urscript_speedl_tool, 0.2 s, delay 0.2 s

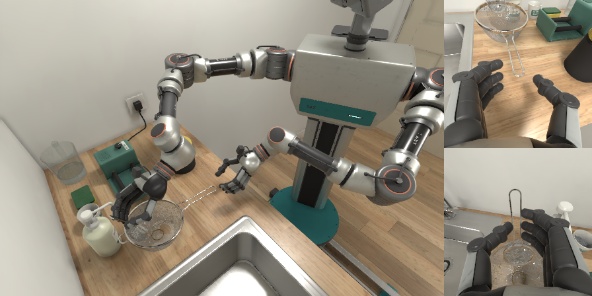R -288 584 357, -60 37 -71, -78 -8 62, 12, tips 0 -17 145, 23 14 146, 0 13 146, -23 12 146. L -31 681 560, -82 47 -32, -36 0 93, 50, tips 0 35 145, 23 -33 147, 0 -33 147, -23 -33 147. Base. Camera 769, -3 68 73, 100 5 0

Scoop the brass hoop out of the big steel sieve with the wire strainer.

speedl(in_tool([-0.093, -0.004, 0.005, 0.02, 0.00, 0.03]), a=5) # right
rq_move(255) # right
set_thumb([0.000, 0.000, 0.000]) # right
set_index([0.000, 0.000, 0.000]) # right
set_middle([0.000, 0.000, 0.000]) # right
set_ring([0.000, 0.000, 0.000]) # right
speedl(in_tool([-0.003, -0.004, 0.085, -0.03, 0.00, 0.02]), a=5) # left
rq_move(153) # left
set_thumb([0.000, 0.000, 0.000]) # left
set_index([0.000, 0.000, 0.000]) # left
set_middle([0.000, 0.000, 0.000]) # left
set_ring([0.000, 0.000, 0.000]) # left
set_base([0.000, 0.000, 0.00])
